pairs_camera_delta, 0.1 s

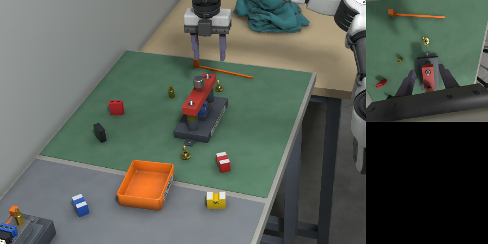R 68 -171 1548, 8 80 59, 97 7 -22, 56. Base. Camera 932, -8 -80 -59

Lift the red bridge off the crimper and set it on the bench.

position x=-18 y=+33 z=-38 rotation rx=+0.3 ry=+4.7 rz=+3.2 | base forward=+0 left=+0 turn_left=+0.0
